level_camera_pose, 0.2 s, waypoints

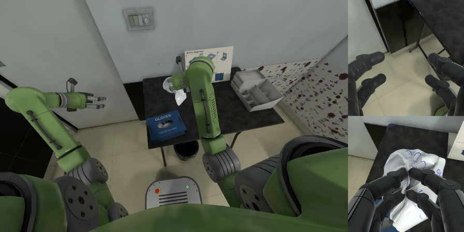R 5 404 470, -30 71 64, 91 -1 42, 0, tips 19 -3 148, 18 11 148, -18 7 148, -18 -8 148. L -404 464 410, 22 73 64, 95 0 -32, 60, tips 18 38 146, 18 -38 147, -18 -38 147, -18 38 147. Base. Head -7 56. Camera 1415, 0 83 56, 100 0 0
R501601367470571564591499542000t500500500i500500500m500500500r500500500 L399616352522573564595500468060t500500500i500500500m500500500r500500500 B500500500 E500500

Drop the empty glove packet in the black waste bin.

R501601355469571564590500544000t500528482i500461476m500463475r500538475 L399616353522574564595499468060t500501501 E501500
